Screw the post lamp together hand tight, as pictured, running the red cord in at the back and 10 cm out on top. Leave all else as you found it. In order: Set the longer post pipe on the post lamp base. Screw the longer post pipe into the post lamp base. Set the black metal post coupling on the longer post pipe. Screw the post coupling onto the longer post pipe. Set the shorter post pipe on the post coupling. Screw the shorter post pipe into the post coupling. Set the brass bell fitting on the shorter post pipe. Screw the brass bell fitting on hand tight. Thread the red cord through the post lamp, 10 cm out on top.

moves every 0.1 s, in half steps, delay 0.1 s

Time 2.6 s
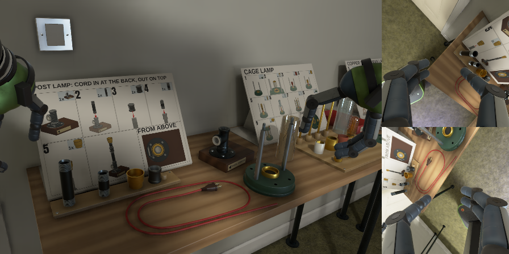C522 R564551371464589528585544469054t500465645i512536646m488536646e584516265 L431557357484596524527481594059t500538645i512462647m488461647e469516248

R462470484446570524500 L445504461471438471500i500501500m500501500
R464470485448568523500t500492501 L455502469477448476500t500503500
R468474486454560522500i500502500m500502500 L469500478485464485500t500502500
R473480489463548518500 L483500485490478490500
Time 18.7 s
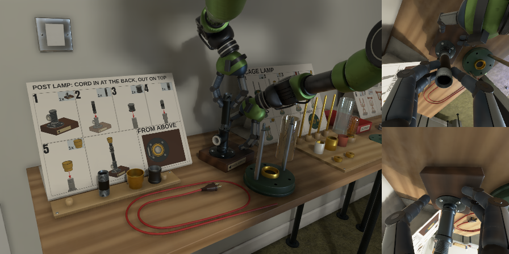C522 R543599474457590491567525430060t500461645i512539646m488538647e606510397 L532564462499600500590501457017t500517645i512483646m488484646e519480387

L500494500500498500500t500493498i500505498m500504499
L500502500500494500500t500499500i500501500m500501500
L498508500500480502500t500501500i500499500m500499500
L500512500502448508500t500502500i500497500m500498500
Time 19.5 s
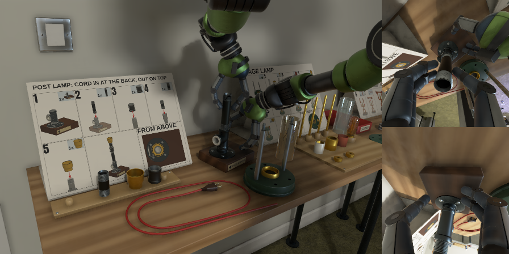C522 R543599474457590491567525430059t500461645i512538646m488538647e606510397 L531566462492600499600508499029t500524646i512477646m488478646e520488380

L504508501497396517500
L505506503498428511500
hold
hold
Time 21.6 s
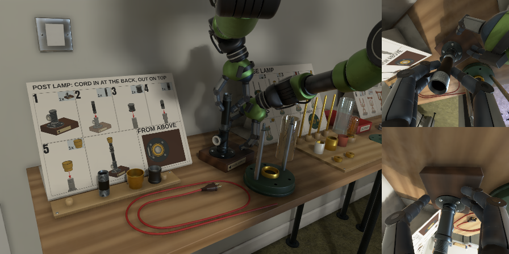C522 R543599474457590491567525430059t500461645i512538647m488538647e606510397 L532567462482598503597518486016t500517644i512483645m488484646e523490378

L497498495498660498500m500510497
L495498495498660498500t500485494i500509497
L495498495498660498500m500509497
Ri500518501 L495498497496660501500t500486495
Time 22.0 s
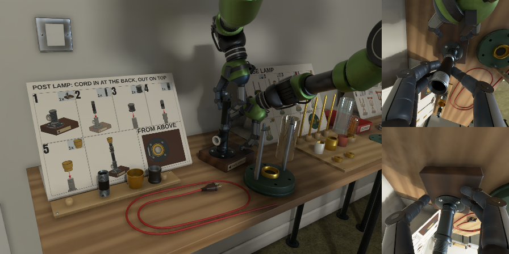C522 R543599474457590491567525431059t500461645i512538647m488538647e606510397 L531567461490598516554519418017t500517644i512483646m488484646e524483385

L495498497497660503500i500508497m500508497
L496498499497662503500t500487495
L496498501498662502500
L496498501498662502500
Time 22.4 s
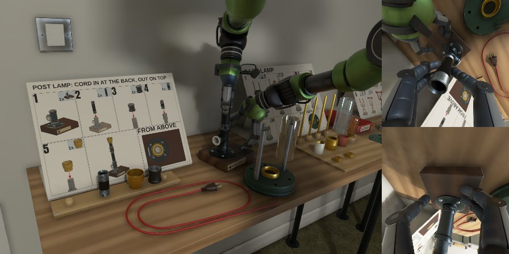C522 R543599474457590491568525431060t500461645i512538647m488538647e606510397 L531568461505598518473518405017t500517645i512483645m488483646e527478388

L496498501498660502500
L498498502498660502500
L498498502500660502500
L500498502500662502500
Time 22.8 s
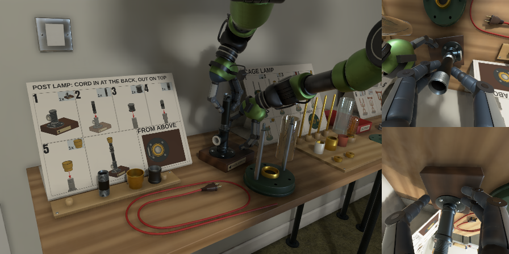C522 R543599474457590491568525431060t500461645i512539647m488538647e606510397 L531568462517598507411519458017t500518645i512483645m488483646e529484383

L500498502501662504500
L503498503503662503500
Ri500516501 L503498503503662503500
L504498501502660502500
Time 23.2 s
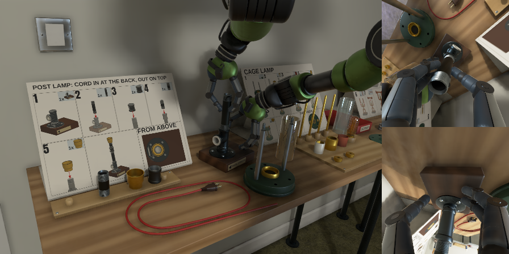C522 R543599474457590491567525430060t500461645i512539647m488538647e606510397 L531568462517598492410519540017t500518645i512483645m488484646e529491376

L504498501502660502500
L504498501502652502500t500485494m500509497
L502498502504614499500
Ri500515501
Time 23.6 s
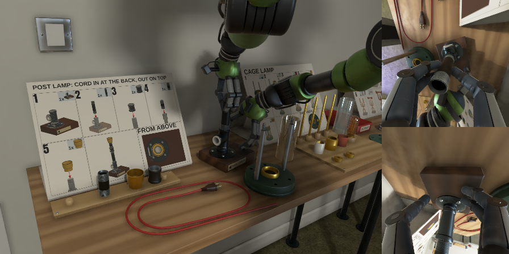C522 R543599474457590490567525430060t500461645i512539647m488538647e606510397 L531568462505598482469519593017t500518645i512483645m488484646e527496371

hold
hold
hold
L500498498500502500500
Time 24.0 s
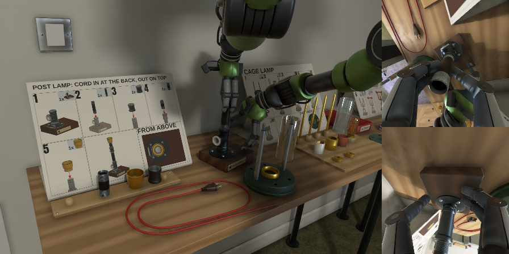C522 R543599474457590491567525430060t500461645i512538646m488538647e606510397 L531568463502598483488517598017t500518645i512483645m488484646e526497370

hold
hold
L500498498500496500500t500489496i500506498m500506498
L500498498500484500500t500496499i500502499m500502499
L498496498500446500500t500501500i500499500m500499500
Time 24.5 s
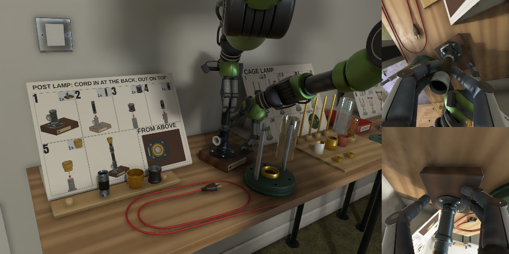C522 R543599474457590491567525430060t500461645i512538646m488538647e606510397 L531568463502598483488517598017t500518645i512483645m488484646e526497369

L497496497500402500500t500502500i500498500m500498500
L495496497500368500500t500503500i500496500m500497500
L495496497500350502500t500503500i500495500m500496500
L495496497500344502500t500505500i500494501m500493501
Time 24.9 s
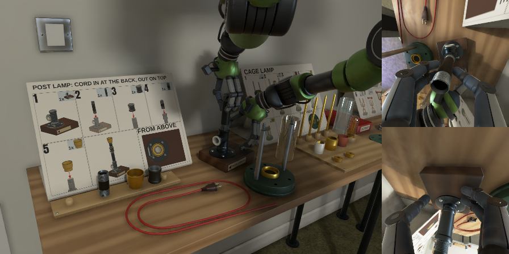C522 R543599474457590491567525430060t500461645i512538646m488538647e606510397 L531567462511598485443519580024t500522645i512480645m488481646e527496371

L496494499500342502500t500506500i500495501
L496494499500342502500t500504500
L498494498501342504500t500501500m500498500
L499494496499342504500i500499500
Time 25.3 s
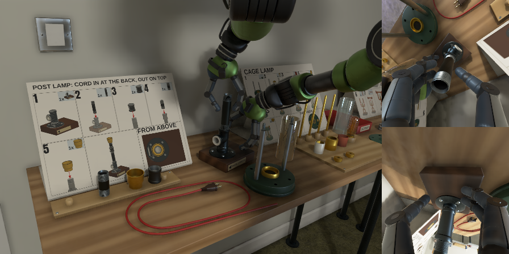C522 R543599474457590491567525431060t500461645i512538646m488538647e606510397 L531567462519598498402519510035t500528645i512475646m488475647e529492376

L499494496498342502500i500499500m500499500
L499494494498342502500
Ri500515502 L499494494498342500500
L501494494498342500500
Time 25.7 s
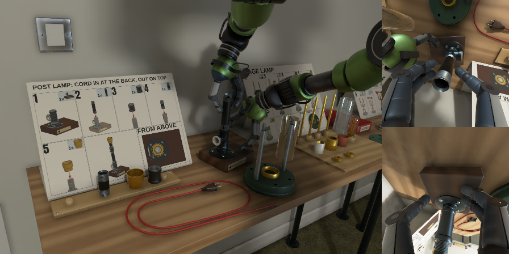C522 R543599474457590491567525430060t500461645i512538646m488538647e606510397 L531566462513598513428518433035t500527645i512474646m488474647e529484383

L503494495498342500500
L503496495498342500500
L503494497498342500500
L502496498498342498500
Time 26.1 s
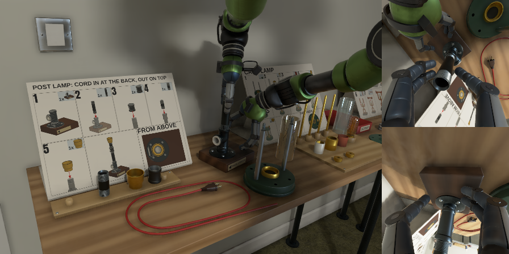C522 R543599474457590491567525430060t500461645i512538646m488538647e606510397 L532565462499598519503519402036t500527645i512474646m488474647e527479387

Ri500516502 L504496499500342498500
L502496500500342498500
L502496500500342498500
L502494500500342498500
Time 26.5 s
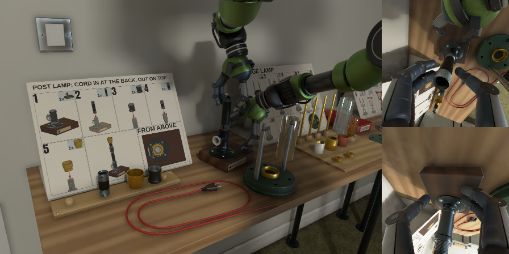C522 R543599474457590491567525430060t500461645i512538647m488538647e606510397 L531565462485598512575519437036t500527645i512474646m488474647e524484384

L502496502502342498500
L502496502502342498500
Ri500516501 L502496502502350498500
L502496502501388496500
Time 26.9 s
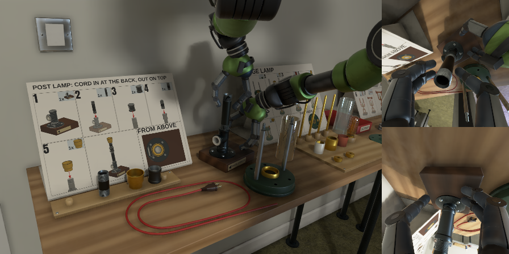C522 R543599474457590491567525430060t500461645i512538647m488538647e606510397 L531564462481598497597519515036t500527645i512474646m488474647e523491377

hold
hold
L502500500502490500500
hold
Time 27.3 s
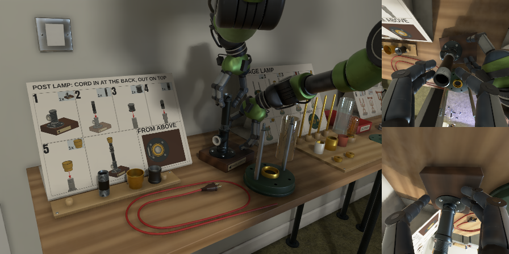C522 R543599474457590491567525430060t500461645i512538647m488538647e606510397 L532564462485598491585517550036t500527645i512474646m488474647e523494373

hold
hold
L500500498500502500500t500496500i500504500m500504500
Lt500495500m500505500
L500500498500504500500i500504500m500505500
